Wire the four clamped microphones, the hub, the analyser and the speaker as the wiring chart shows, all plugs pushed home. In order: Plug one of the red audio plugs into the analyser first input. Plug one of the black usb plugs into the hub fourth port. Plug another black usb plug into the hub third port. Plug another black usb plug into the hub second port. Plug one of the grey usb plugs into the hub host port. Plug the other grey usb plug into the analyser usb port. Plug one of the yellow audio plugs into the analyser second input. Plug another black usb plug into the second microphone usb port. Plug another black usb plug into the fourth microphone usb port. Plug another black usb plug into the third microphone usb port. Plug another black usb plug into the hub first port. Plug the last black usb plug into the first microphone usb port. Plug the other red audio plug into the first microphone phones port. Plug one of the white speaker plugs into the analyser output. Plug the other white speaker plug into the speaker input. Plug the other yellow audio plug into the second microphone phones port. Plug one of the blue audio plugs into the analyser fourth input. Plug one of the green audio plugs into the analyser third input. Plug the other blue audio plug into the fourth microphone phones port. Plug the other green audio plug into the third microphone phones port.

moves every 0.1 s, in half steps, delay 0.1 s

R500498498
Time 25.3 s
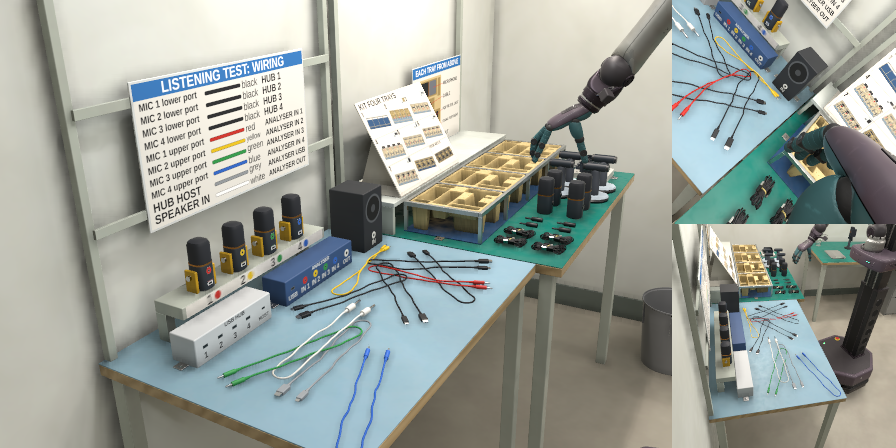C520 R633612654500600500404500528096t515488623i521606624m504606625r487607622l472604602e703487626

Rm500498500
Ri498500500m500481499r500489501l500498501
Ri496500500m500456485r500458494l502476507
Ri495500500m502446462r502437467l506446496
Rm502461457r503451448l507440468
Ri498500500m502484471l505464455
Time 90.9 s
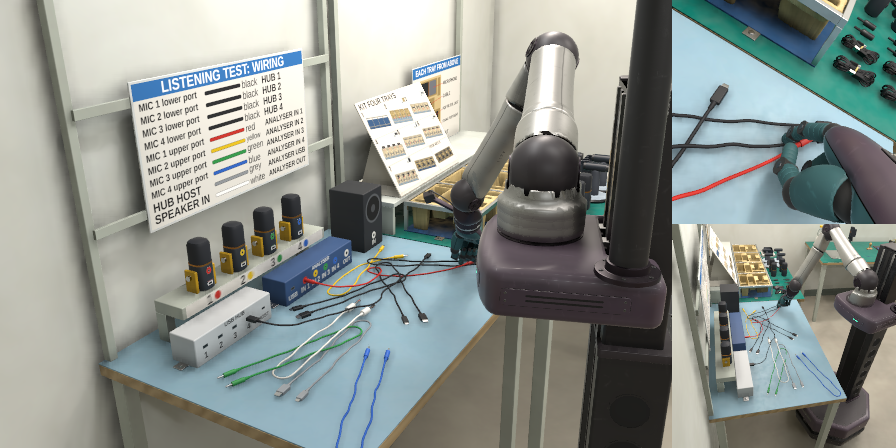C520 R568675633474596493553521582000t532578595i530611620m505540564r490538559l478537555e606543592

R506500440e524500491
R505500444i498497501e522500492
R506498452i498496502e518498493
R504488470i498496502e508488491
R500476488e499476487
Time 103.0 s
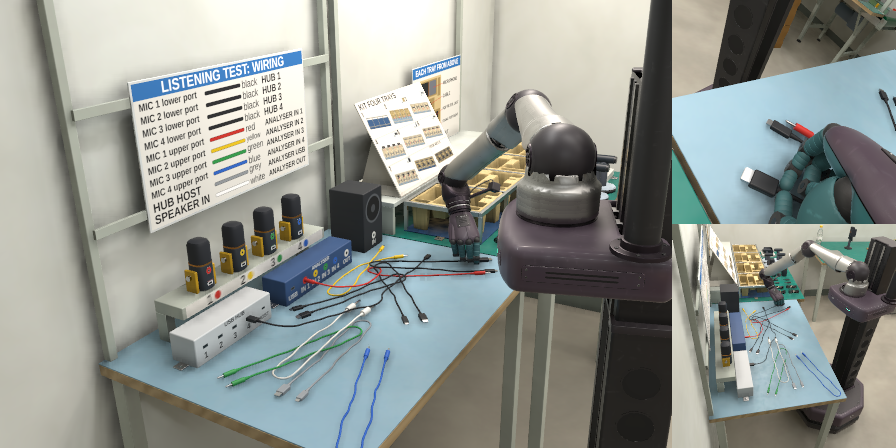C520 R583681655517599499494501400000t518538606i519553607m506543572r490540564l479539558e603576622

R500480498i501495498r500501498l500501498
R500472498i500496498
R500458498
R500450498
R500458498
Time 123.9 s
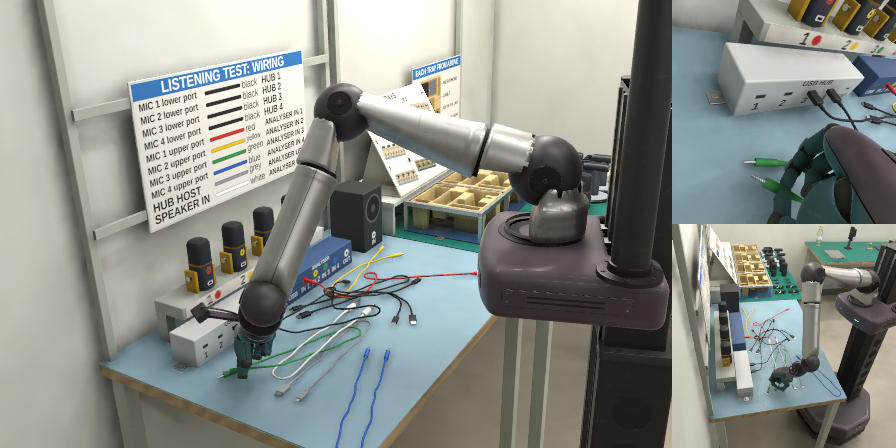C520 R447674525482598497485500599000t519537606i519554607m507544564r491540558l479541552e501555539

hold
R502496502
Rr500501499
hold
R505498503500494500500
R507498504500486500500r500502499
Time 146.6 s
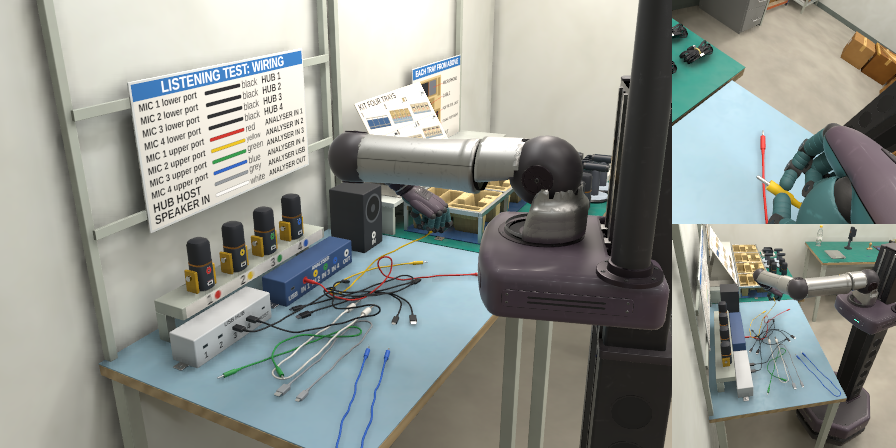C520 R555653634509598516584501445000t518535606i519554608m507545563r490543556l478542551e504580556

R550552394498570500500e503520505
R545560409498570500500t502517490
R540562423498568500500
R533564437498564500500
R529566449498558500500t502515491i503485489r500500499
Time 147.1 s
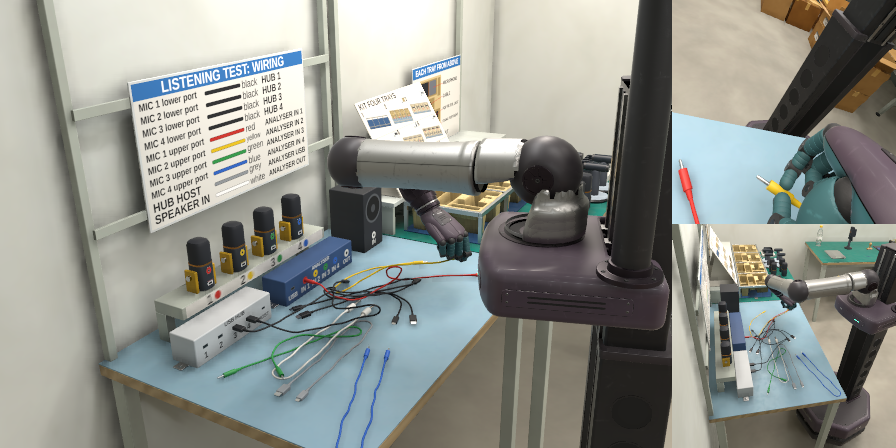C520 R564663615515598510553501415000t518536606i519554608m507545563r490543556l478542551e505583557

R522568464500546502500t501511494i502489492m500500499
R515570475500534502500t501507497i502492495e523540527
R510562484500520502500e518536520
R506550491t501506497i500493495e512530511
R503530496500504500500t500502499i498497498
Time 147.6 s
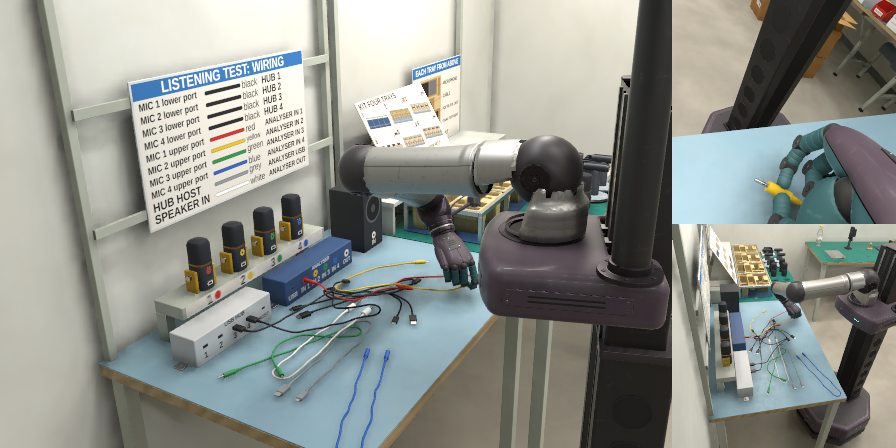C520 R568678607517599504523500403000t518535607i522553608m507545562r490543556l478542551e510590564

Rt500499500i499501500
Rt501497501i500503500
Rt500495501i500505500
R500500498t500493500i499510500m500499505r500498504l500498504
Rt499496499i498507500m500499508r500499504l500499503
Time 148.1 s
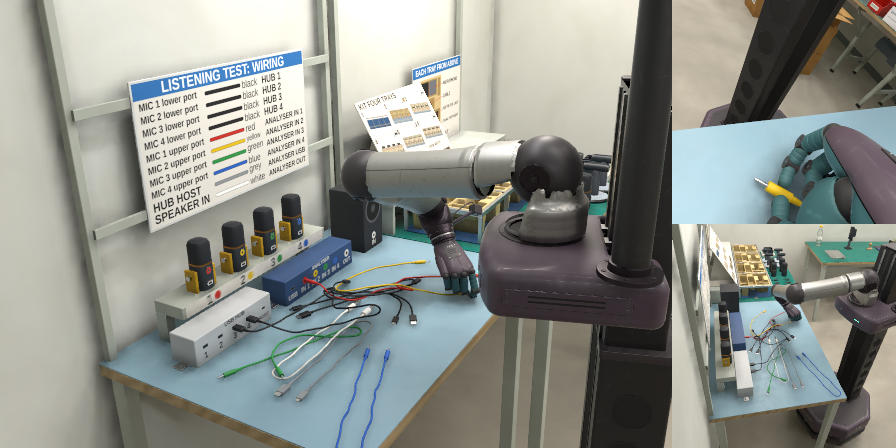C520 R569681607517598504522500403006t518531607i520558608m507545562r490543556l478542551e511591564

Rt499501499m500499509r500498507l501498505
Ri498500500m500500506r500500504l501500503
R502494498t500502500m500500504r500501503l500500503
R502486498r500500502l500500502
R502474498
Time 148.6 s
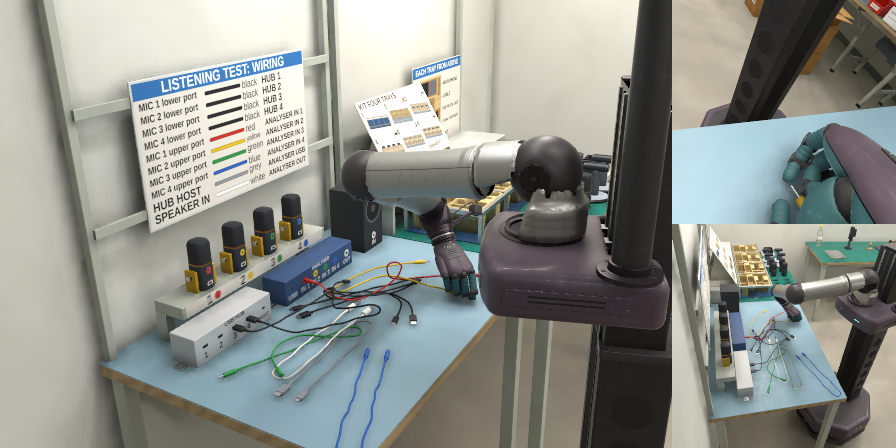C520 R569680607517598504522500403008t517530606i518563608m507544573r490542563l478540557e510591564

R496464497l501500501
R477454493r500499501l501500501
R457448489
R461460490r500500501l500499501
R477476493m500500501r500500501
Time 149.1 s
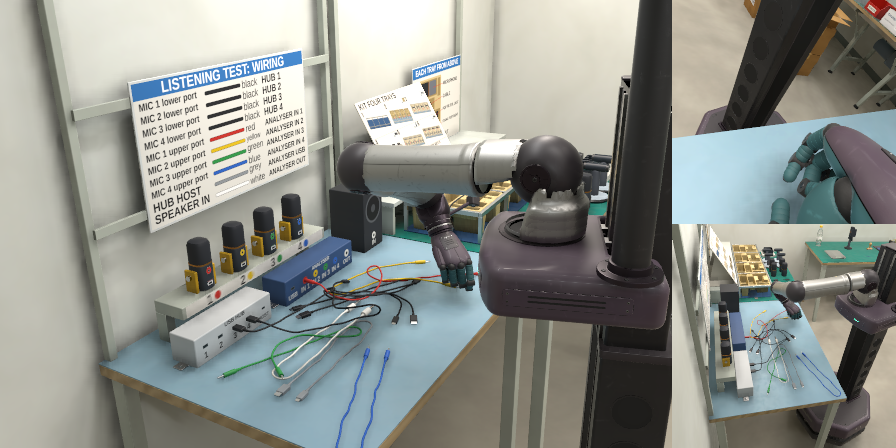C520 R566673607517599504522500403008t518531606i518563608m507544574r490540565l479540559e508586562

hold
hold
hold
hold
hold
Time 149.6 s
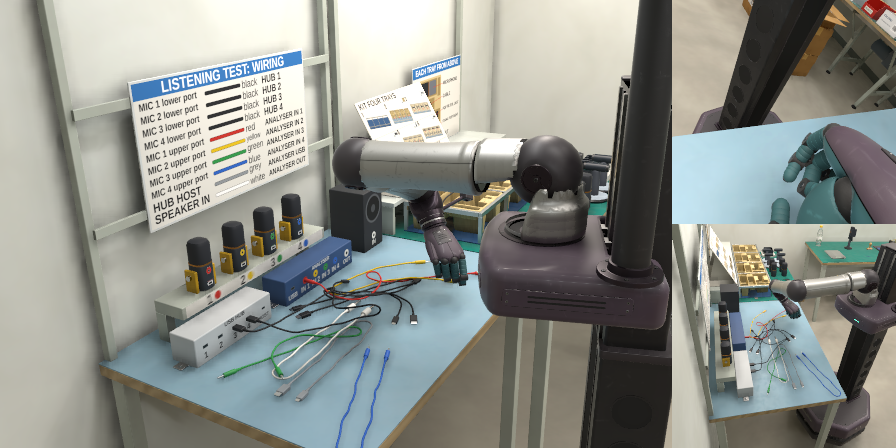C520 R562671606517598504522500403008t518531606i518563608m507543574r490540566l478539559e507584560

hold
hold
hold
R481500502500492500500e493506486
R460500504502482500500e482504468
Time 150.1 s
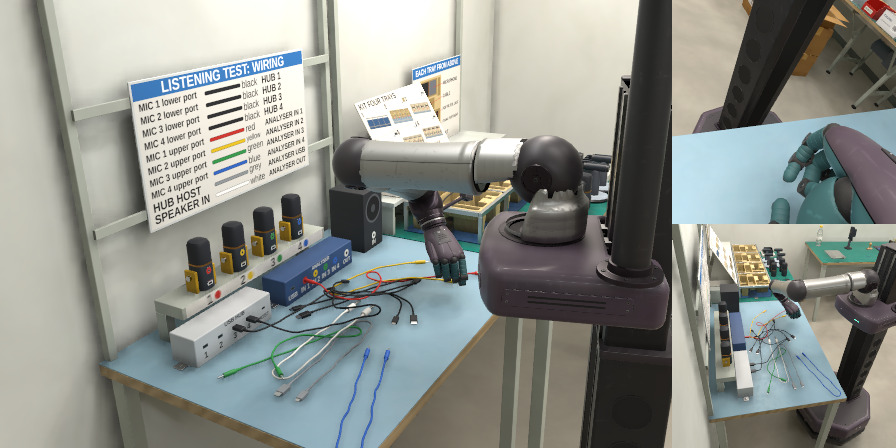C520 R562671606517598504522500403008t518531606i518563608m507543574r490540566l478539559e507584560

R431498508502468500500e475502454
R410498512504458501500e469498441
R387498515504448503500e467498430
R370498518504442503500e470502428
R359498520504436503500e473504431
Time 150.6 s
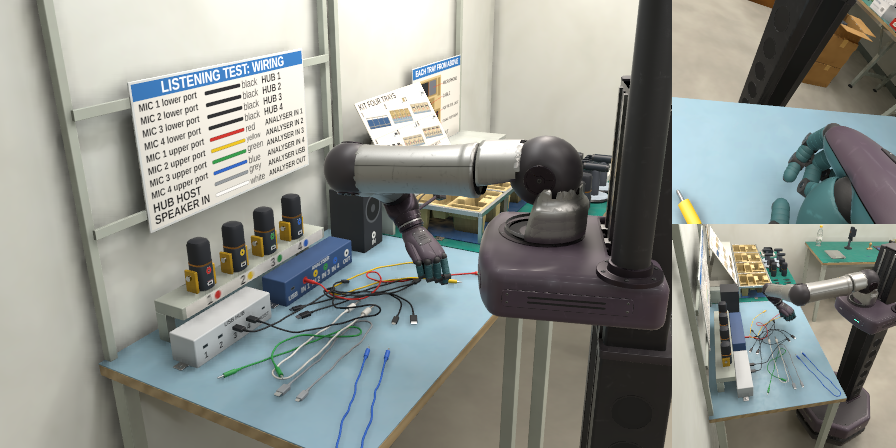C520 R546671609514598510546502411008t518531606i518563608m507543574r490540566l478539559e501584548

R357498521504434503500e478506436
R355498521504432503500e482510439
R357498520504434503500
R363498519503438505500
R376498517503442505500
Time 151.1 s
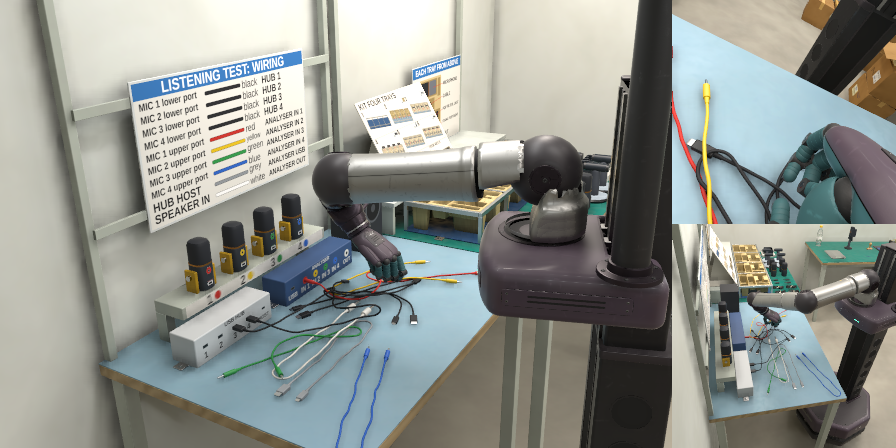C520 R520670613508598516578504438008t518531606i518563608m507543574r490540566l478539559e498585539

R392498517501450504500
R409498514502458502500
R431498510502468502500e499514494
R449498508502476502500
R469498504
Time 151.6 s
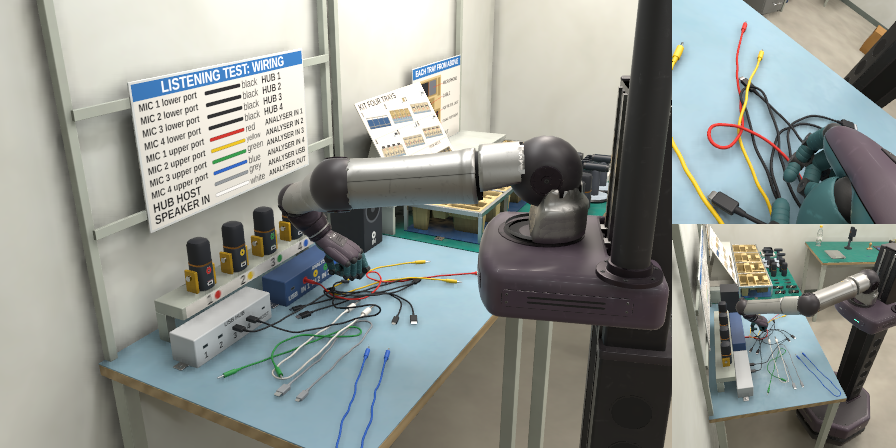C520 R498670616500598518594506467008t518531606i518563608m507543574r490540566l478539559e497587535

R485498503500492502500
hold
hold
hold
hold
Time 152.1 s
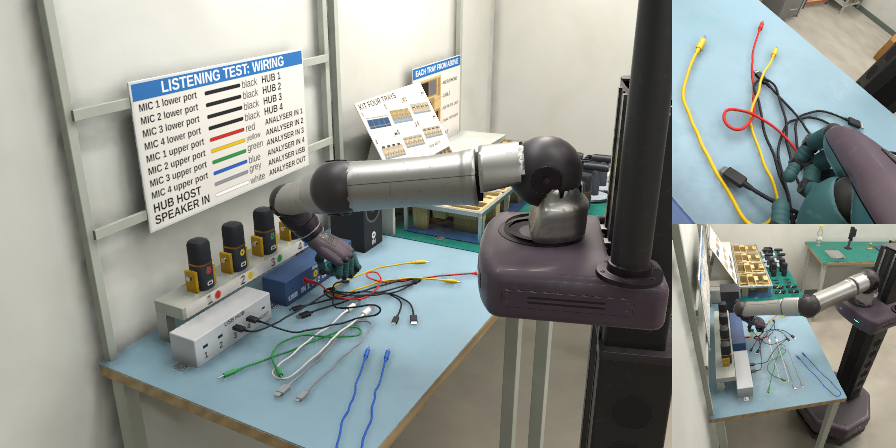C520 R493670617498598518596507474008t518531606i518563608m507543574r490540566l478539559e497587535

R505504505496494501500t500498500i500502500
R507510514491488502500
R510516522485482503500
R510522529481478504500
R512526531479478504500
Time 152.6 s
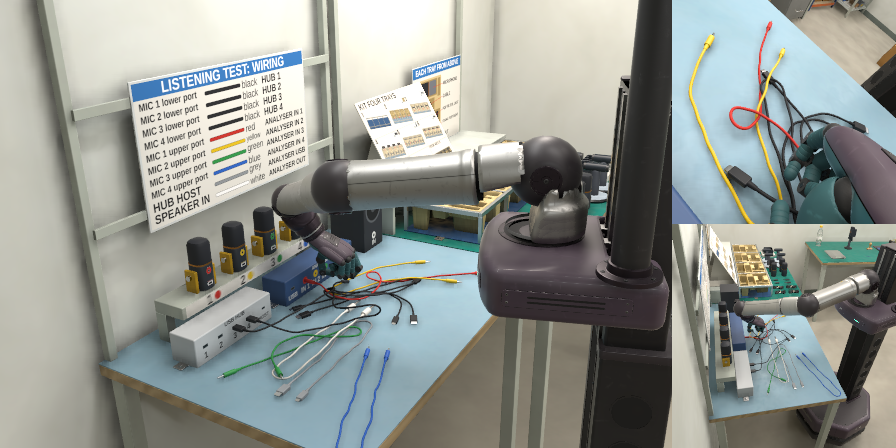C520 R494671618496599514597507478010t517529606i518565608m507544574r490540566l478539559e498588537

R512528529481478504500
R510530520485484503500
R505528513491490502500
R503522507
R502514502
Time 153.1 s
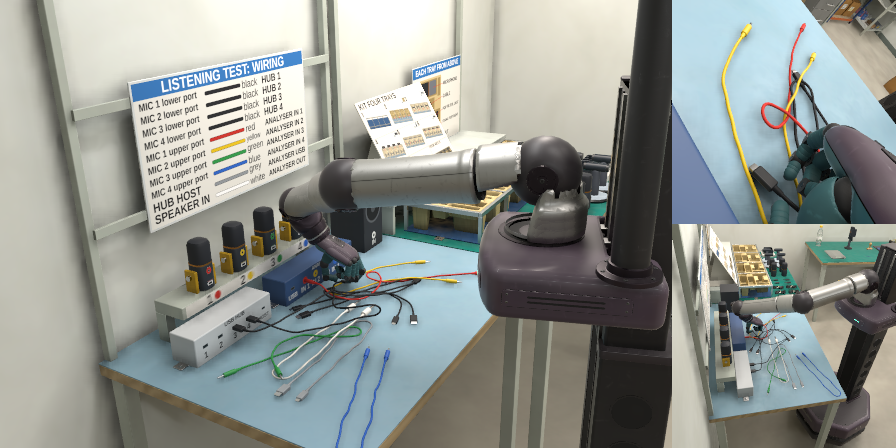C520 R495678623493600501599507491011t518529606i518565608m507544574r490540566l478539559e501591547

hold
hold
hold
Rt500505500i501494500
hold
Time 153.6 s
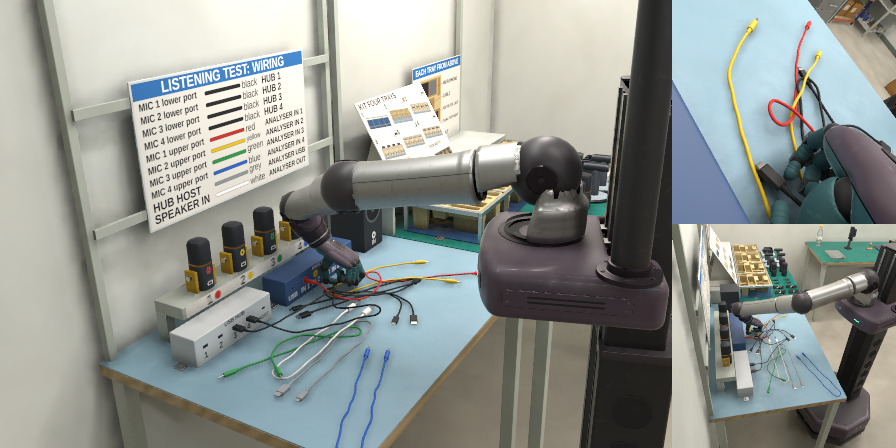C520 R495679623493600501599507491011t518529606i518565608m507544574r490540566l478539559e501591547

Ri500494500
Rt500502500i500494500
Ri501494500
Rt500502500i501494499
Rt500503500i501495499
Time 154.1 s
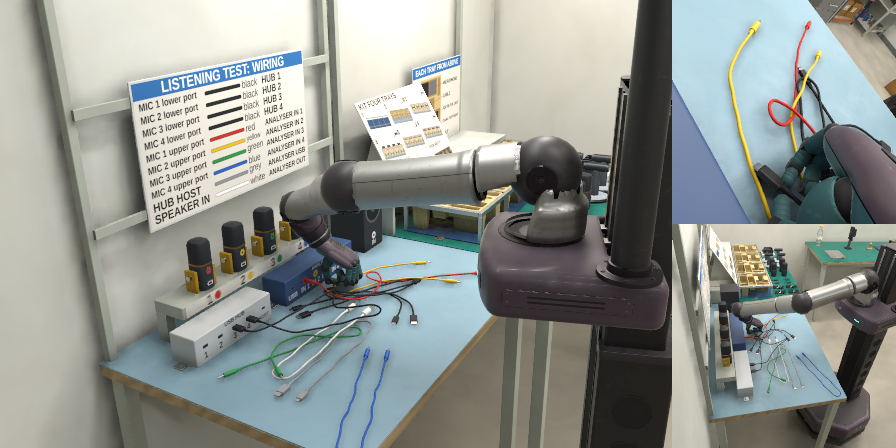C520 R495679623493600501599507491000t518534607i519556609m507544574r490540566l478539559e501591547

Rt500504500
Rt500504500
Rt500504500
R502496498t500505499
R502494498t500503498i500497499
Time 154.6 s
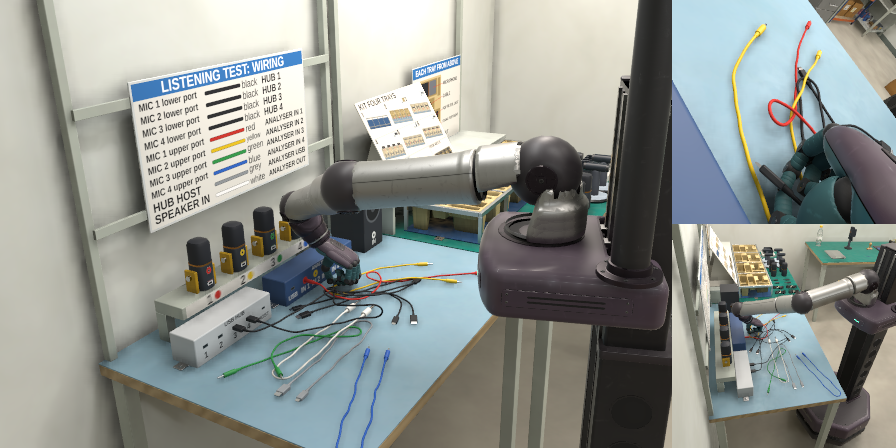C520 R495679623493600501599507491000t517539607i520551608m507544574r490540566l478539559e501591547

R502486498t501508495i501492495m500500497r500500498l501501498
R502478500t502513491i503487491r500500497
R502464500t502515490i502486490m500500497r500500497l501500497
R500452500m500500497r500500497l500500498
R500452498i503486490m500500497r500500497l500500498
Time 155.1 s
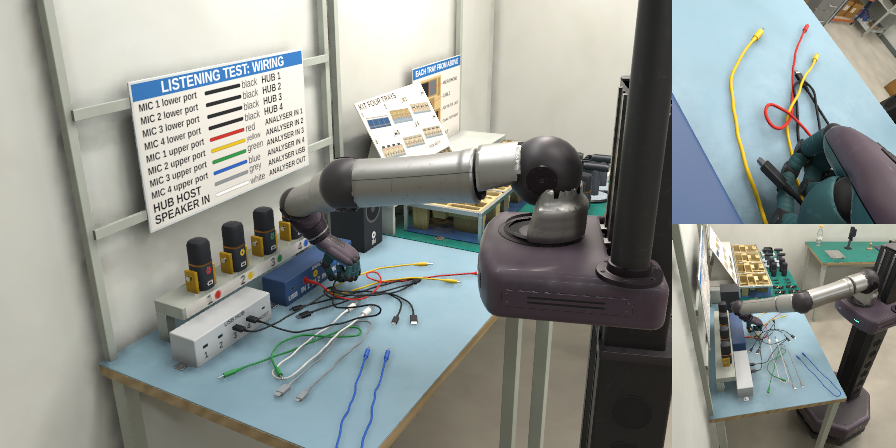C520 R496676623493600501599507491000t516541606i520550607m507544571r490540563l479540557e501589546

R502466498m500500497r500500497l500500498
Rm500500497r500500497l501501498
Rm500500497r500501497l501501498
Rm500500497l500501498
Rm500500497r500501498l500500498
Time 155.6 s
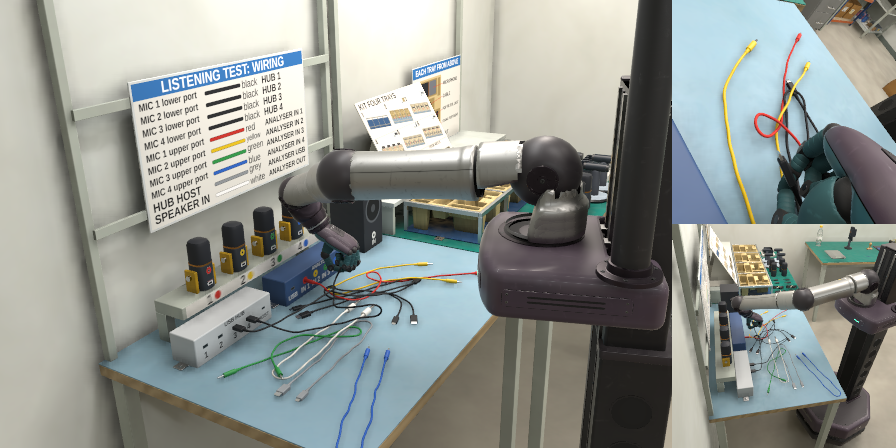C520 R495670623493600501599507491000t516541606i519550607m507544566r490540559l479540554e500585545

Rm500501498l500501498
Ri503488491m500501498r500501499l500501499
hold
Rr499501499
R502502500r499501499
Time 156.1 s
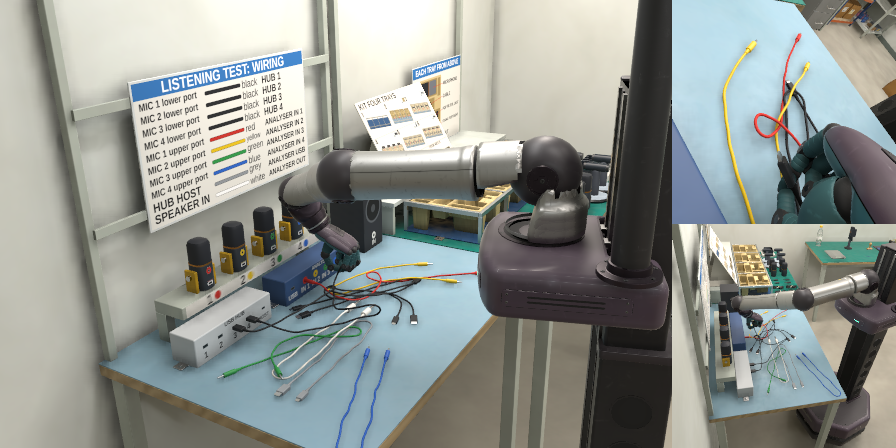C520 R495670623493600501599507491000t516541606i519550607m507545563r490542557l478542551e500585545

R502518500
R502536500
R502546498e508534512
R500542498e508534512
R502528498t503508494i502494494m500500502r500500502l500500501e505528507
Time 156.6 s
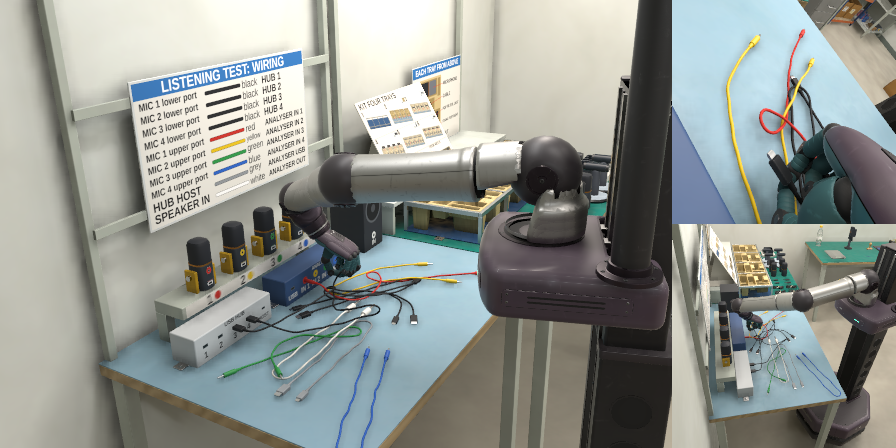C520 R495675623493600501599507491000t516541606i519550607m507545563r490542556l478542551e501588546

Rt502497499i500507499m500499507r500499503l501497503e503512507
Rt501489500i498515500m499500507r500498508l501498507
Rt500487502i498515501m499500504r500499505
Rt500490503m500500502l500500504
Rt500496501i499503501m500500502r500500502
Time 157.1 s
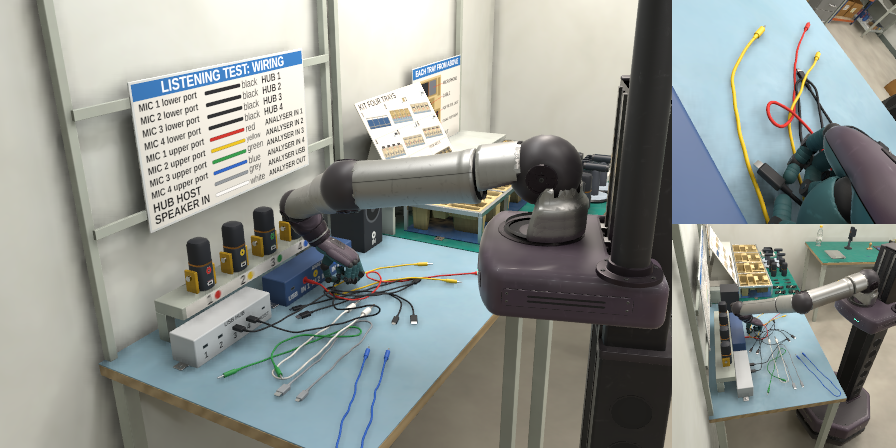C520 R495678623493600501599507491007t517532606i518563607m506544570r490541563l479539557e501591547

Rm500499505l500500501
Rr500500502
R500494498m500500502
R502486498
R502476500
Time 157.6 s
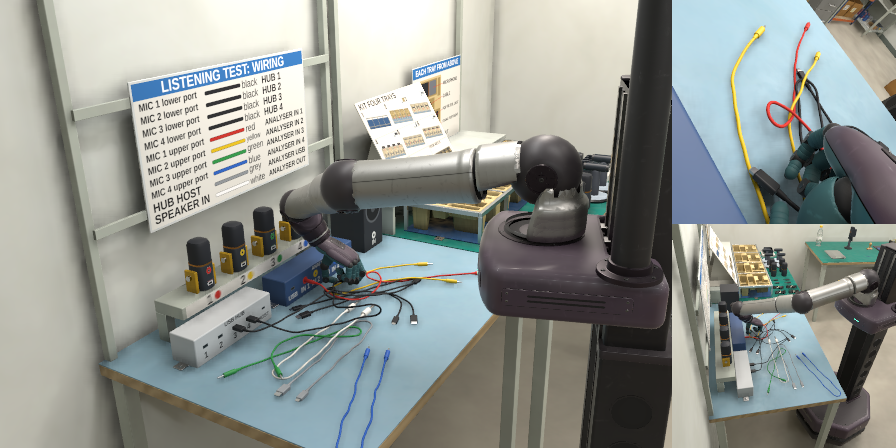C520 R495678623493600501599507491012t517528607i517567608m506543574r490541565l478539559e501590546

R501466496
R499456475
R497450454
R499460457
R500476471
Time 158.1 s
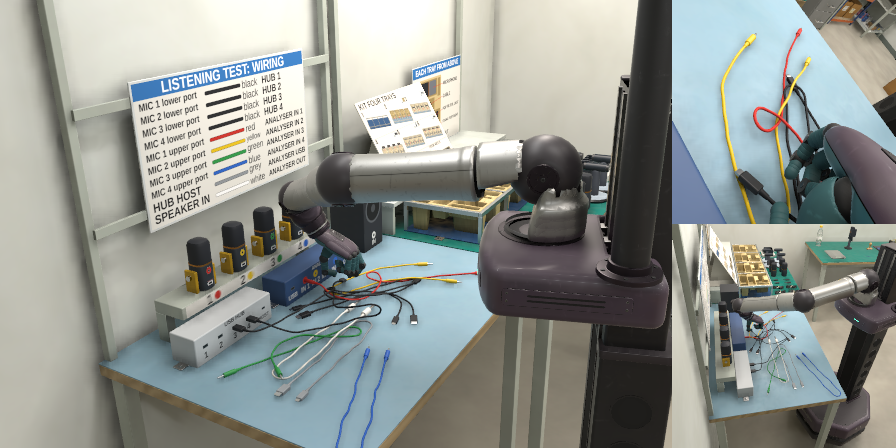C520 R495672620493600501599507491012t517528607i517566608m506544574r490541565l478539559e499586542

hold
hold
hold
hold
R503508515499506506500i500499500
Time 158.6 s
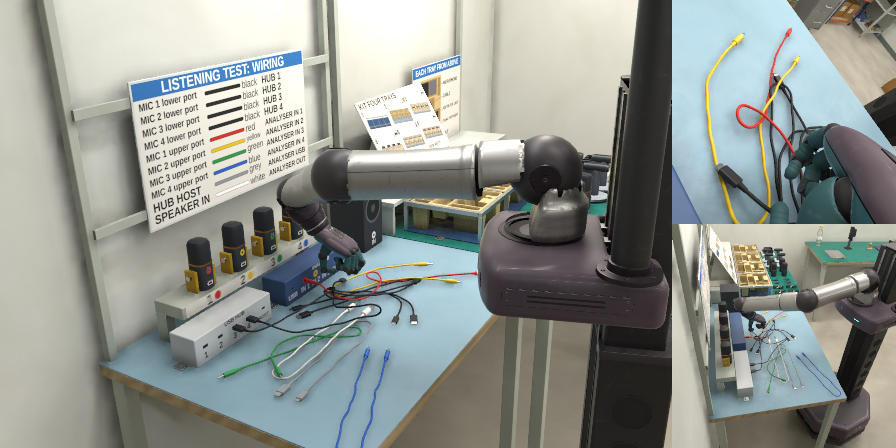C520 R495669617493600501599507491012t517528607i517566608m506544574r490541565l478539559e498583538

R506520532500512512500e513516537
R506534548500516518500e521518557
R508542553502518521500
R506542542503514517500
R505540526502510511500
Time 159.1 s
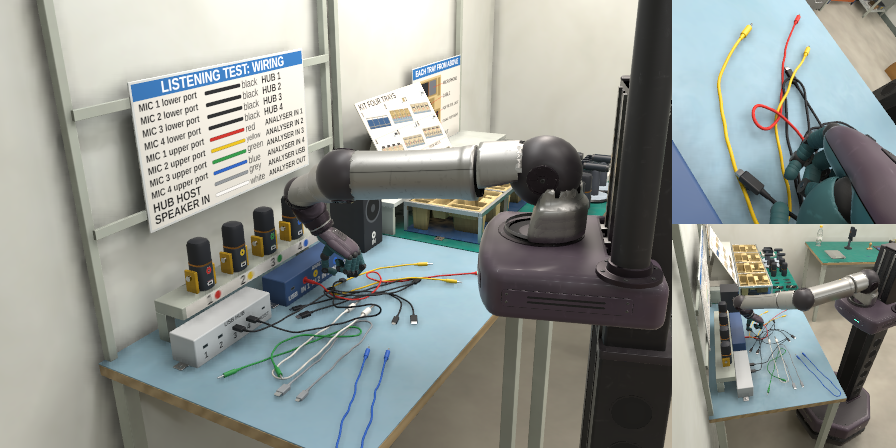C520 R495674624484599502597516482012t517528607i517566608m506544574r490541566l478539559e501586548

R502528511
R504516503
R502508500
hold
hold
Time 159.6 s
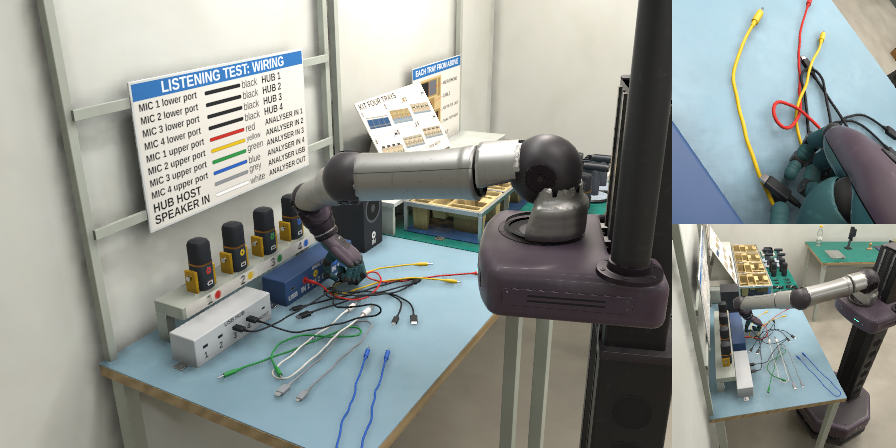C520 R495679627481598503596519480012t517528607i517566608m506544574r490541566l478539559e502588550

Rt500505500i501495500
hold
Ri500494500
Ri500494500
Rt500502500i500494500
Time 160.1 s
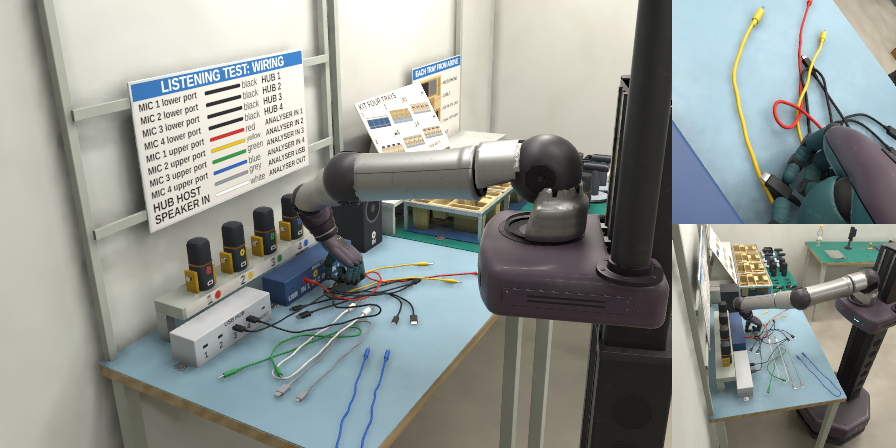C520 R495679627481598503596519480005t517532607i518560608m506544574r490541566l478539559e502588550

Rt500499499i500499499
Rt501505496i501494496m500500499r500500499l501500499
Rt502512493i503489492m500500497r500500497l501500497
Rt502516491i503485490
R502494498i502486492m500500497r500500497l501500497
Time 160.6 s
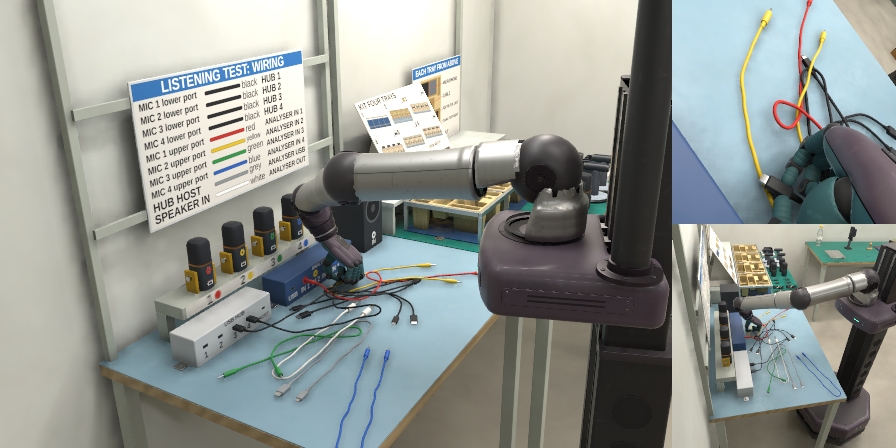C520 R495679627481598503596519480001t518534605i520556607m506544573r490541564l479539558e502588550

R502488500t502516493i500485492m500500497r500500497
R502480500t503515493m500500497l500500498
R500472500m500500497r500501497l500500498
R500458498i502484490m500500497l500500498
R500450498
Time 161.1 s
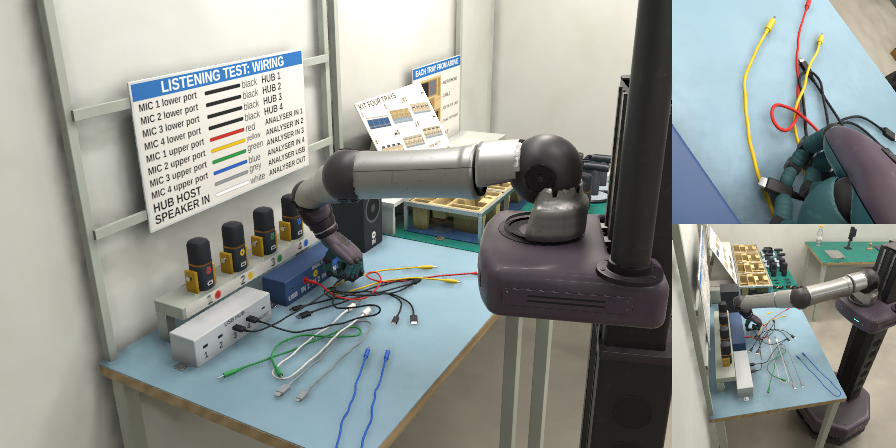C520 R495677627481598503596519480000t517535605i520556608m506544568r490541560l479540554e502586550

R502458498m500500497r500501498l500501498
hold
hold
Rm500501499r500501498l500501499
hold
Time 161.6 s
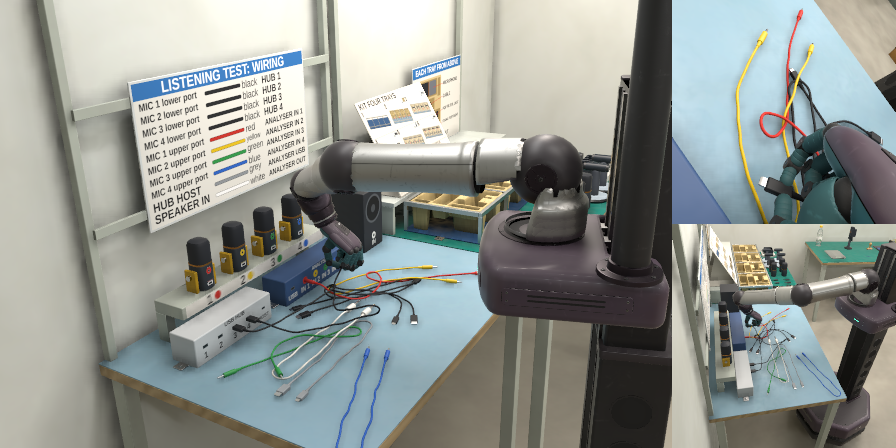C520 R495670627481598503596519480000t517535606i520556608m506544564r490542557l478541552e501582549

hold
hold
hold
R516492513502504498500
R532484531505508495500
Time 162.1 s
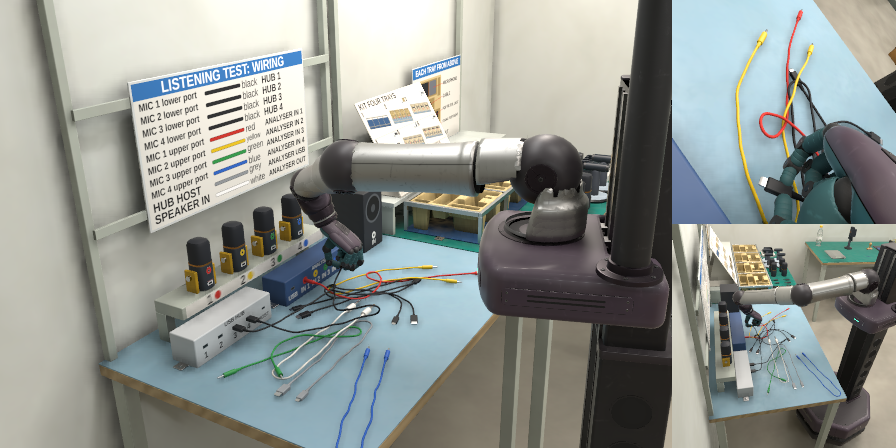C520 R495670627481598503596519480000t517535606i520556608m506545563r490543556l478541551e501582549

R554474554508512489500e517510538
R571468570510516484500t504516491e525518548
R590462588511520478500t504517491i502485490
R603456595511524476500
R618450580509530475500
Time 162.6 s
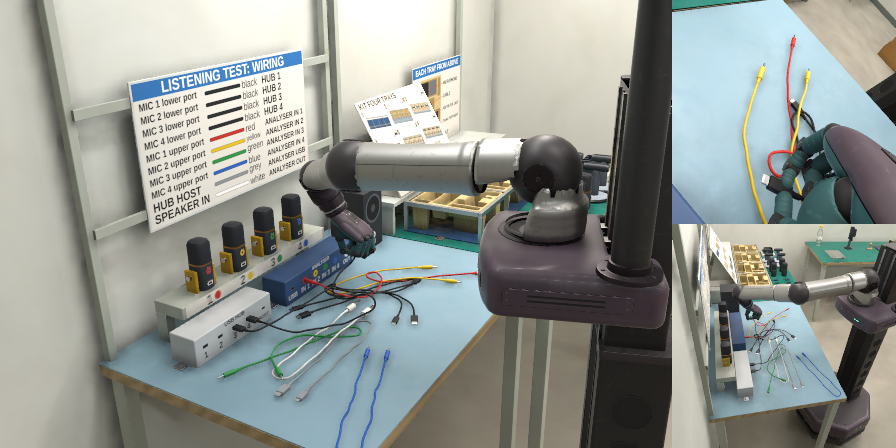C520 R506665637489599510595513472000t518536605i520553607m506545563r490543556l478541551e505584556

R631446549509538475500
R630448492506546481500e506486509
R623452440504550489500t503516492i504483488e479474471
R611460396501552494500e464468448
R602472374500554498500e462466439
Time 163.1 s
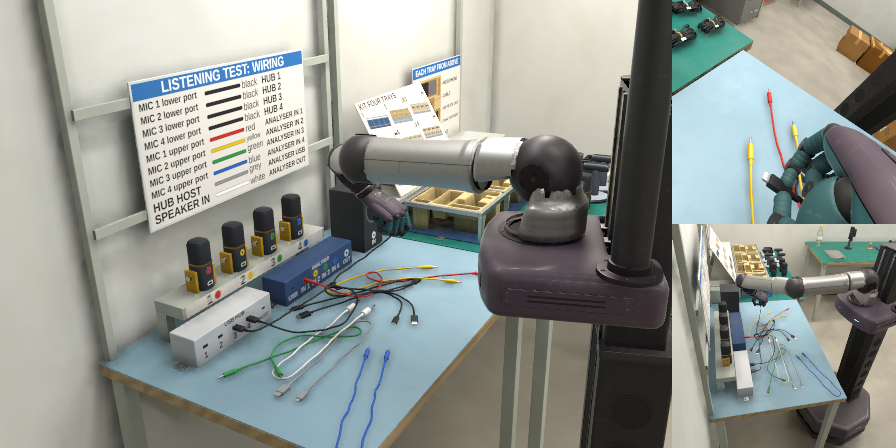C520 R534655643508599515584501445000t519536605i518555609m506545563r490543556l478541551e508581561

R590498361498560498500e469478444
R579524357498564500500e477490454
R562556358498570500500e485508466
R551576363498570500500e489522475
R540586376498568500500
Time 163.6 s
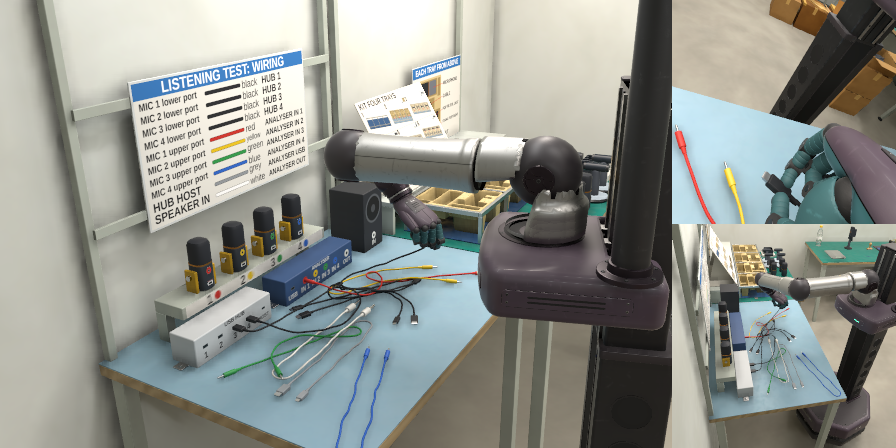C520 R549656619513599511557501418000t520535606i519555609m506545563r490543556l478541551e503579553

R533586390498560500500
R523584417498546500500
R518580442498532500500
R511568468500518500500e507536507
R506552483t500512494i503487492e507530507
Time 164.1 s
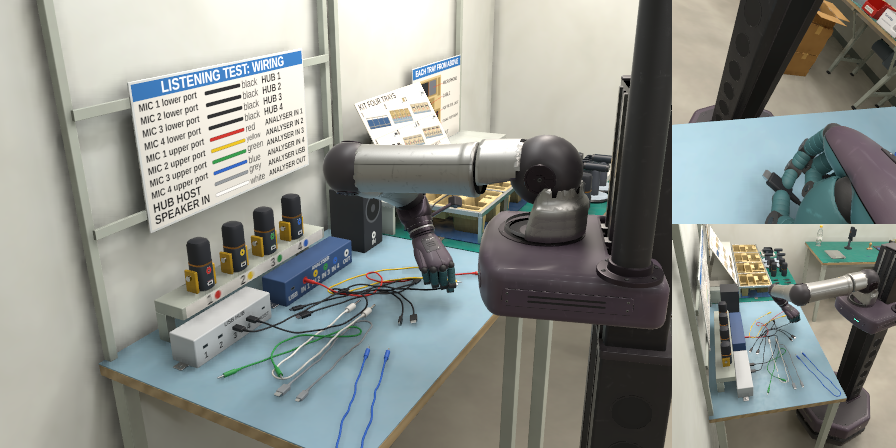C520 R556675597517599504521500402000t520537606i519554608m506545563r490543556l478541551e503586553

R504532493t500504498i501495497e504520503
R503516496t500499500i500501500e502512500
Rt501497501i500503499
Rt501495501i500504499
Rt499493500i499510499m500499505r500500503l500499504
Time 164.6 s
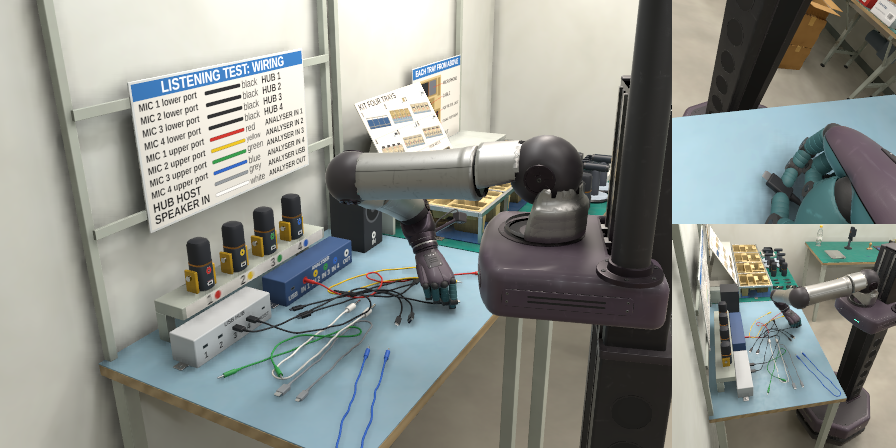C520 R556681596517598504519500402002t520533607i519557608m506545563r490543556l478541551e504589553

Rt498493501i499510500m500500506r500499503l500499503
Rt497497499i499505500m500500506r500498507l501498506
Rt499502499m500500506r500499503l501500503
R500492500t499503499i500498500r500500502l500500503
R500486500m500500503r500500502l500500502
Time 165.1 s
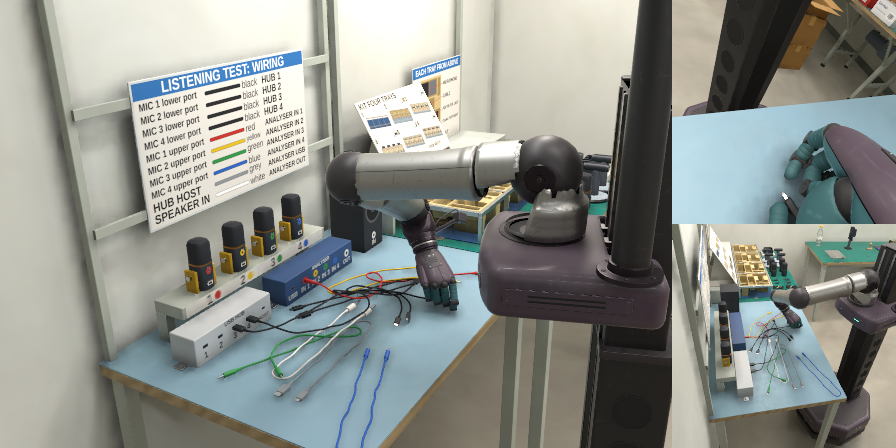C520 R556681596517599504519501402013t518527606i517566608m506544571r490541562l479540557e504589553

R500474500
R498466498m500500501r500500502
R479454494r500500502l501500501
R459450492
R461460492
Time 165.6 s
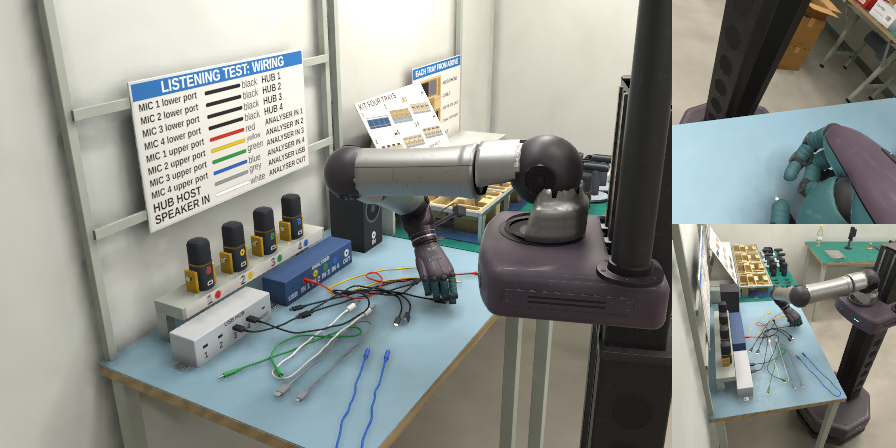C520 R554675596517599504519501402010t517530606i518565608m506544574r490541565l479539559e502583550

R477476493r500499501
hold
hold
R500498500
hold
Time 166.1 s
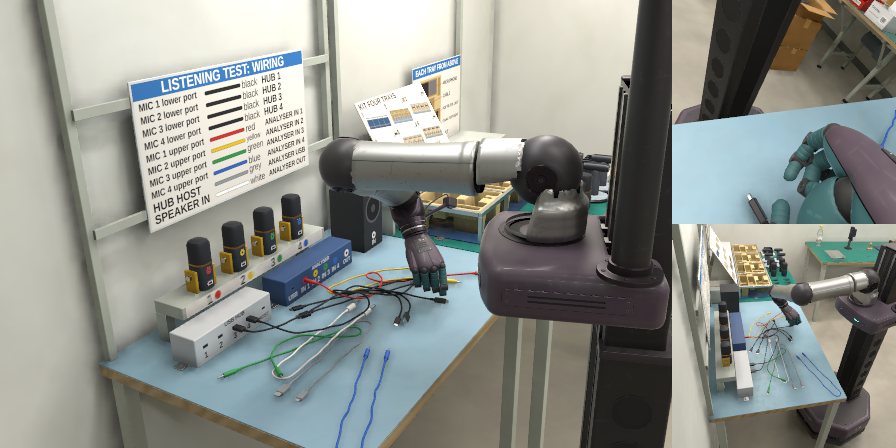C520 R550671595517599504519501402010t517530606i518565608m506544574r490540566l479540559e501581549

hold
hold
hold
hold
hold
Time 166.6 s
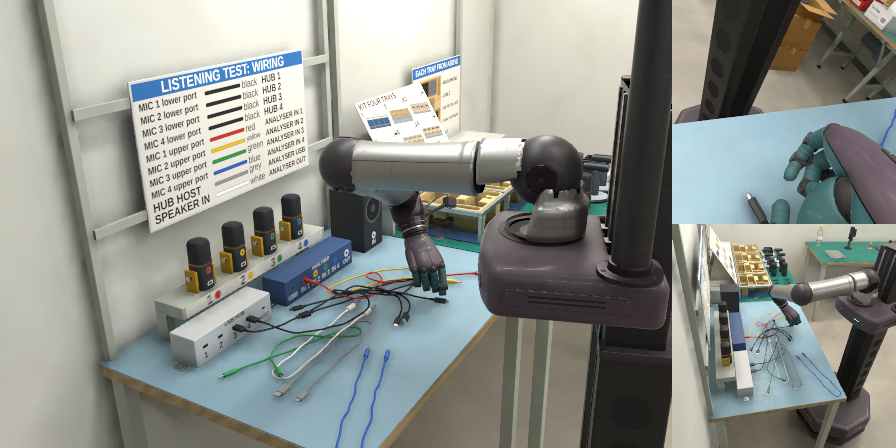C520 R550671595517599504519501402010t517530606i518565608m506544574r490540566l479540559e501581549

hold
hold
hold
hold
hold
